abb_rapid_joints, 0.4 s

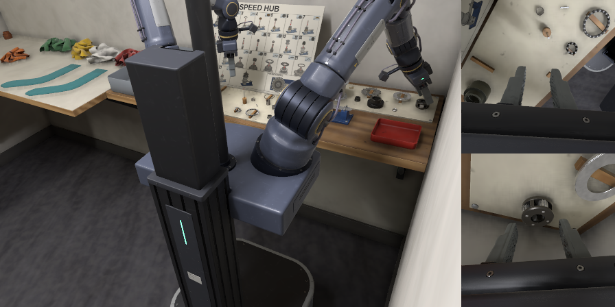R joints 8 43 -10 84 -58 38 -94, 582 -431 891, 25 -43 -87, 87 50 0, 53. L joints 4 16 15 115 -29 57 -29, 385 196 977, 0 0 -100, -84 -54 0, 31. Torso joints 517. Base. Camera -661 -476 1501, 67 46 -58, 51 -86 -9
T_ROB_R: MoveAbsJ [7.9,43.0,-10.1,84.1,-57.9,38.5,-93.8], vmax, fine, tool0;
T_ROB_R: g_MoveTo 52.9;
T_ROB_L: MoveAbsJ [3.8,15.6,14.7,115.4,-28.7,56.5,-29.4], vmax, fine, tool0;
T_ROB_L: g_MoveTo 31.1;
Set_torso [517.1];
Set_base [0.0,0.0,0.0];

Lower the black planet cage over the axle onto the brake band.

T_ROB_R: MoveAbsJ [7.9,44.8,-11.0,84.5,-59.2,36.5,-91.7], vmax, fine, tool0;
Set_base [0.1,0.0,0.0];
